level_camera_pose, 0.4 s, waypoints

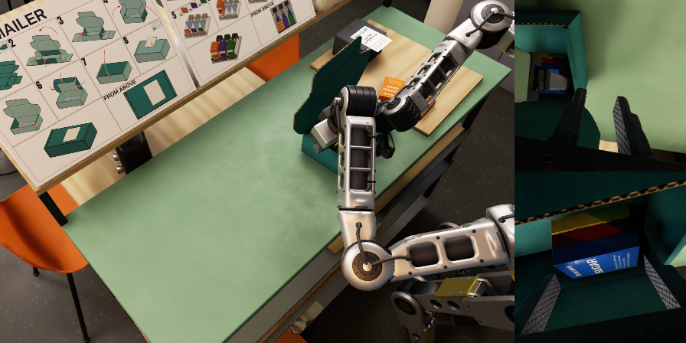R 205 850 757, -51 72 47, -67 0 -74, 90. L 152 774 637, -14 94 31, -83 6 -56, 30. Base. Camera 925, 0 81 59, 100 0 0
R551712439449572547433500426090 L538693409486594531417506444030 B500500500

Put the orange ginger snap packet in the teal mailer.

R565705451450576541437501422090
